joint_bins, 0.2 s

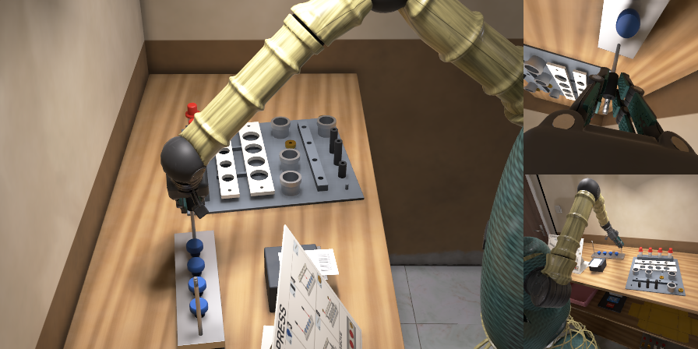R joints 134 -13 30 87 -54 -63 124, 806 46 136, 25 -49 -83, 88 47 -1, 18. Torso joints 588. Base. Camera 200 1129 1088, 31 -75 -59, -93 -37 -2

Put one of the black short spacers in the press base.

118 127 127 128 120 132 137 1 128 128 128 128
